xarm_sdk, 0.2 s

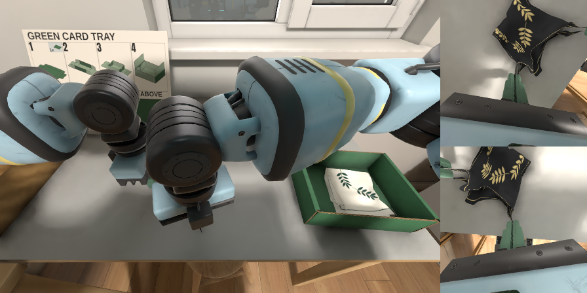R 367 38 827, 1 0 -100, 32 -95 1, 2. L 453 156 819, 0 0 -100, -100 -4 0, 2. Base. Head 0 46. Camera 241 0 1153, 70 0 -72, 0 -100 0
right.set_servo_cartesian([366.7, 37.9, 826.6, 179.7, -0.7, 18.6])
right.set_gripper_position(12)
left.set_servo_cartesian([453.4, 156.0, 818.5, 179.9, -0.1, -87.4])
left.set_gripper_position(12)
base.move(0.0, 0.0, 0.0)
head.move(-0.1, 45.8)

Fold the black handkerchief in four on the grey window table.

right.set_servo_cartesian([359.7, 39.8, 811.5, 179.7, -0.7, 18.6])
right.set_gripper_position(0)
left.set_servo_cartesian([448.1, 160.0, 807.8, 179.9, -0.1, -87.3])
left.set_gripper_position(0)
base.move(0.0, -0.1, 0.0)
